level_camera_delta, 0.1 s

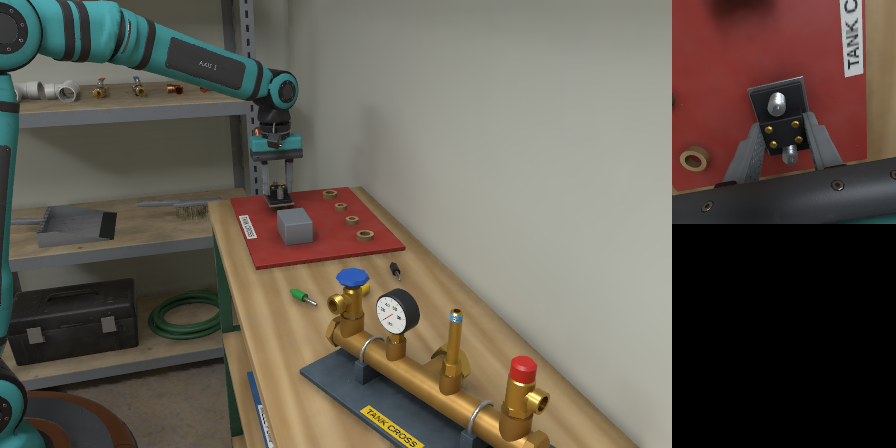R -133 435 1254, 0 100 0, -96 0 -29, 40. Camera 494, 0 39 92, 100 0 0

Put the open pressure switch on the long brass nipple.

R500494500500500500489
